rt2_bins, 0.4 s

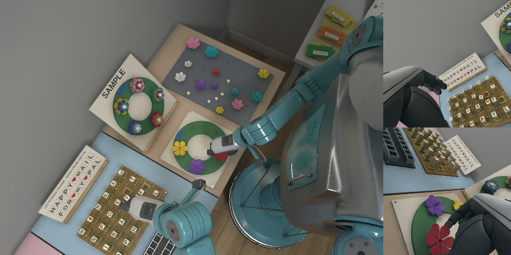R 337 -6 56, 0 1 -100, 97 26 0, 33, tips 15 13 124, 15 79 125, 6 44 70. L 473 250 303, 0 0 -100, -100 0 0, 96, tips 15 12 123, 21 -106 124, 4 -106 125. Base. Camera 344 286 1092, 11 -33 -94, -97 -25 -2

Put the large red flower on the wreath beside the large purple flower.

0 128 128 125 128 128 128 178 128 129 128 128 127 128 128 128 128 128 128 128 128 128 128 0 128 128 128 128 128 128 128 128 128 128 128 128
